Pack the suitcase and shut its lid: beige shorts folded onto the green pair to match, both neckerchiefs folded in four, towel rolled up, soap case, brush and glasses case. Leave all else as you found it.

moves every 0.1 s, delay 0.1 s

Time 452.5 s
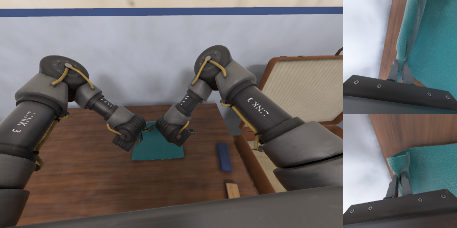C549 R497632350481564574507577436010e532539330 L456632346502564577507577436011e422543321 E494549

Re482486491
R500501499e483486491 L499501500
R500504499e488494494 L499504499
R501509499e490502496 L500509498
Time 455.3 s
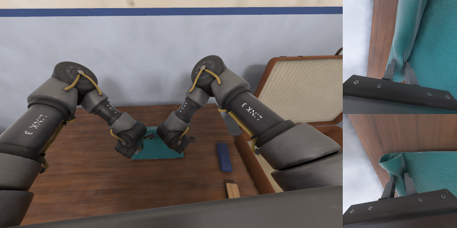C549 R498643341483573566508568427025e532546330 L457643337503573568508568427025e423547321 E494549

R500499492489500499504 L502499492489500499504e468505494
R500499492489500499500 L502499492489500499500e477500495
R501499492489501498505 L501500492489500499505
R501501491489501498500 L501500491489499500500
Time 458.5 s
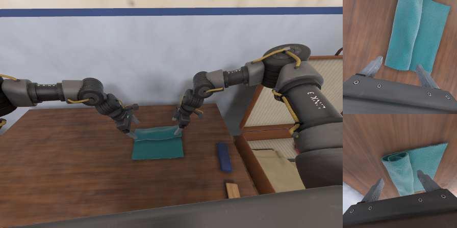C549 R504632342463593496511500401090e584540334 L451632337537593503510500401090e378543303 E494549

R501500500 L500500500
hold
hold
R498500493501500499494 L503500494501500501494
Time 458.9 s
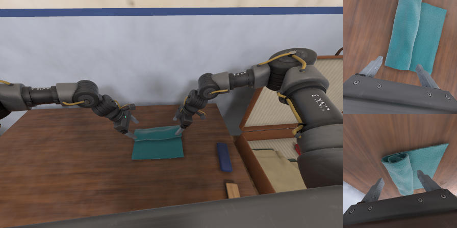C549 R505632343459591496511500401090e588541333 L450632337540591504510500401090e375545301 E494549

R496500486503500499482 L506500487503499502482
R494500477506500498500 L510500479506499503500
R493501473507501498471 L512501475507500503479
R492502473508501498500 L512502475507500504500
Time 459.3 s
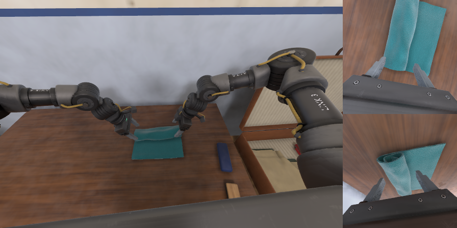C549 R504632337461592500511504401076e587541333 L453632332538592508511504401072e375545301 E494549

R493503475508500497487 L511503477507500504488e509499507
R495503480508500497500 L509504482508500504500e511498508
R496504484508500497489 L508504485508500504489
R497506488508501497500 L506505489507499504500
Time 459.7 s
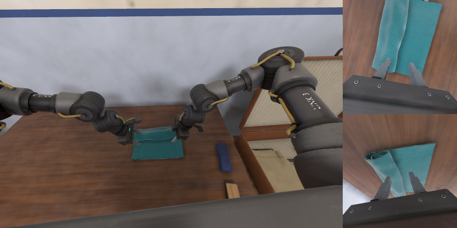C549 R501633328464593510511515402049e579541334 L457634323533593518510516402049e378545303 E494549

R497506492508501497500e473497503 L505506493507499504500
R498513495506501497500e475504503 L502513495505499504500
R499519497503501496500e480510502 L501519497502499505500
R500524498501501496500e486517501 L500524498500499504500
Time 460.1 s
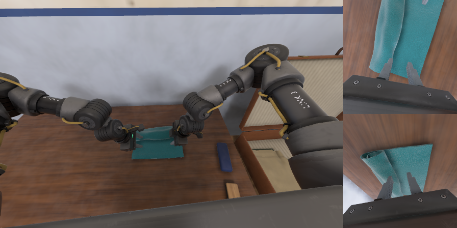C549 R500636324468592521510525404038e570541336 L459636320528592527510525404038e384546307 E494549

R501524500e490517502 L500524500500499503500
R501519500500500498500e495516501 L500519499
R500513500499500499500e500512499 L500513500499500501500
R500507499498500500500e503507501 L500507499498500500500
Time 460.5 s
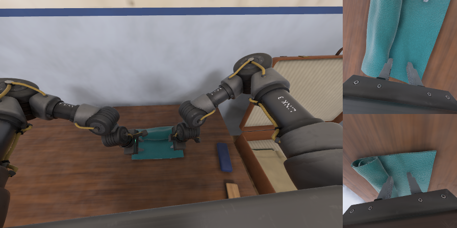C549 R500645324472593522510526404038e565547336 L459645319523593528510526404038e388553309 E494549

R500502500498500500504 L500503500497500500504
R500502500497500500500
R500502500497500500507 L500503500497500499507
R500502500497500500500 L500503499497500499500
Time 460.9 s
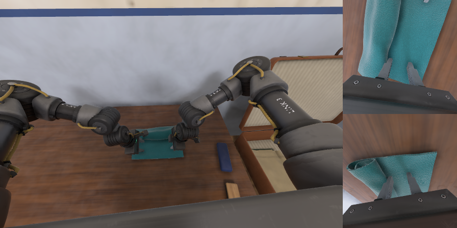C549 R500647324472594519511523403037e566549336 L459647320523594525510523403041e388554310 E494549

R501502499497500499506 L500503499497500500506
L500503498498500500500
R501502498498500500507 L499503498498500500507
R501502497497500500500 L499503497497500500500
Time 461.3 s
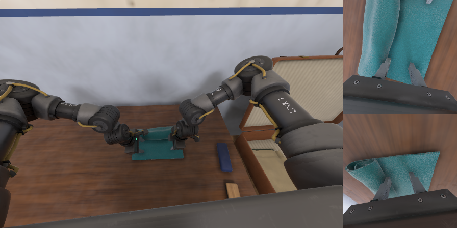C549 R500647324472595515511519402050e567548336 L459647320524595521511519402049e387553310 E494549

R500503496497500500510 L500503496497500500510
R500502495497500499500 L500503494497501500500
R501502493498500499512 L500503493498501500512
R501502493498500500500 L500503493498500500500
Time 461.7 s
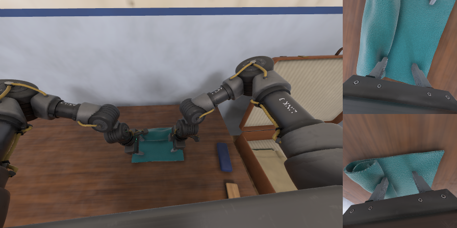C549 R500647322473596511510515402066e568549336 L459647318524595517511515402065e387553309 E494549

R501503492498500500511 L500504492498500500512
R501502492498500500500 L500503491497500500500
R501503492498499499512 L500504491498500500512
R501502492498499499500 L500503492498500500500
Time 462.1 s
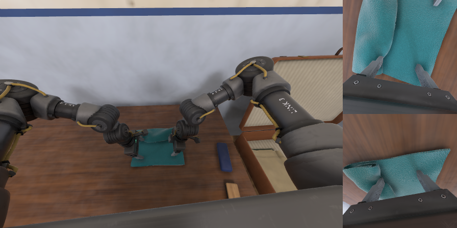C549 R500647320473596509510512401088e568549336 L459647316525596514511512401088e387553309 E494549

R501502492498500499500 L500503492
R501502495499500500500
hold
hold
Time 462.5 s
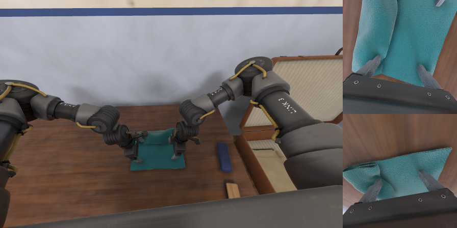C549 R501647317473596506511509401100e568549336 L460647313525596512511509401099e387553309 E494549

hold
R501500497504500499497 L500500497504500501497
R501497496508500499492 L500498496507500503492
R501496493511500498500 L500497494511500504500
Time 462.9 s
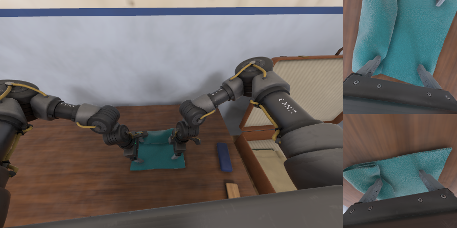C549 R501647317473596508511511401097e567549336 L460647313524596513511511401100e387553309 E494549

R501496492512501498500 L500497492513500504500
R500497489509501499500 L501497489509500503500
R501499487504500499500e474494499 L501500486504499502500
R502500486501500498500e478494497 L501501486501499502500
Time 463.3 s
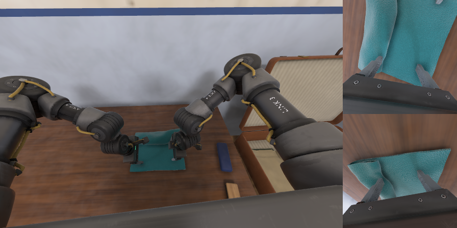C549 R501645314475594522510525404091e556547336 L460645310520594526510525404091e394552313 E494549

R502501485500500498503 L502501485
R502501484 L501501484500500502500
R502501485501500499500 L501501483500500502503
R502501487 L501501486501500501503
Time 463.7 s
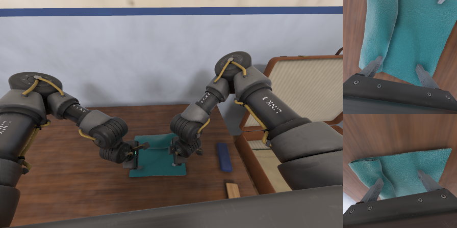C549 R502645308477595522511525404094e549545335 L461645304518595527510525404091e402551316 E494549

R501500490501501498500 L501501490501500501500
R500496496502501498500 L500497496501499502500
R499492502504501497500 L500493502503499504500
R497491511507501497500 L500491511507499505500
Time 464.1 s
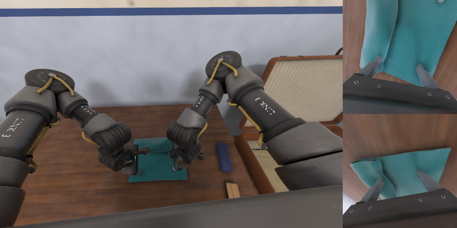C549 R502644304479595524510526404094e541544333 L461644300516595528510526404094e410550319 E494549

R496492517510501497500 L501492518509499505500
R495495522510501498500 L502494523509499504500
R494497524508501498500 L501497525508499504500e517489500
R495499524504501498500 L500499524
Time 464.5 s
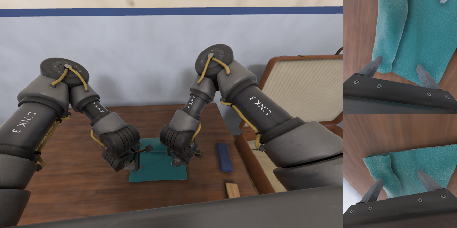C549 R500641310483592535510537408094e531539330 L461641306510592538510537408094e423544322 E494549

R496500523 L500500524502499502500
R497501519501501499500 L499501519
R498501514 L499501514
R498501509 L499501509
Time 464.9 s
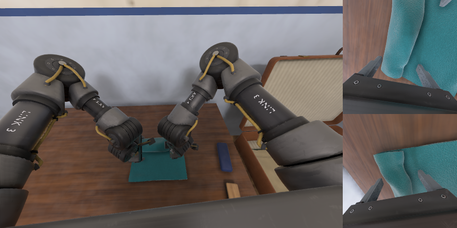C549 R499641319485591539510540409094e535538331 L461641315506591541510541409094e420542321 E494549

R499500506 L500500506500500500500
R500501507 L500500508
R500500510499500500500 L499500510
R499501511e512498503 L499500511499500500500
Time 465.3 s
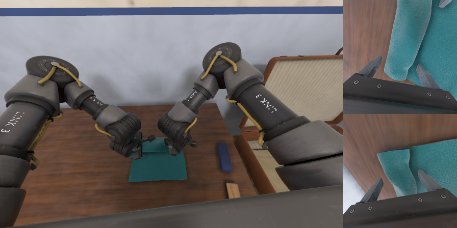C549 R498641322485591539510541409094e538538332 L461641319506591541510541409094e416543320 E494549

R498500511e509497502 L499501511
R499500511 L499500510
R499500511 L499500510
R499500511499500500500 L499500511
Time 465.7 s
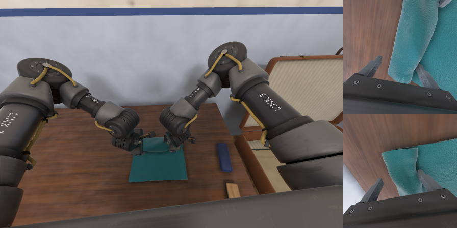C549 R498641327486591538510540409094e542538333 L461642323506591540510540409094e411543319 E494549

R499500511 L499501512499500500500
R499500511 L499501511
R499501511 L499500511
R499500511 L499500510
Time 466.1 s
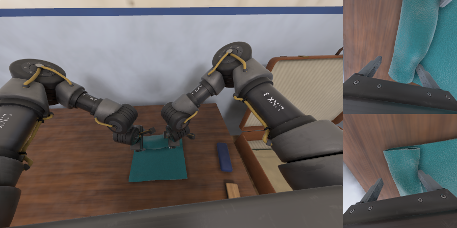C549 R497642331486592537510539408094e546539334 L460642328506592540510539408094e407544318 E494549

R499500511499500500500 L499500511
R498500511 L499500511499500500500
R499500511 L499500511
R499500511 L499500511
